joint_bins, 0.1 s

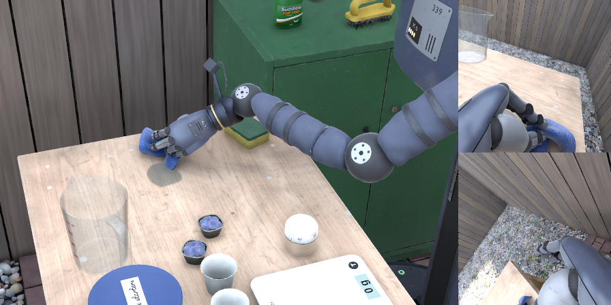R joints -17 56 60 131 -104 78 -77, 427 -418 1233, 67 67 -33, 56 -74 -36, 96, tips 15 -12 123, 21 106 124, 4 106 125, -13 107 122, -28 104 102. L joints 46 -8 -70 66 -17 -61 131, 640 -174 920, 49 -59 -64, -81 -58 -8, 0, tips 14 -36 126, 26 -49 125, 6 -54 125, -10 -43 56, -22 -42 51. Torso joints 752. Camera 944 1171 1893, -27 -76 -59, -95 32 1

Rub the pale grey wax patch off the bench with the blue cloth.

128 128 128 128 128 128 128 255 128 128 128 128 128 128 128 128 128 128 128 128 128 128 128 130 128 123 125 129 129 133 0 128 128 128 128 128 128 128 128 128 128 128 128 128 128 128 128
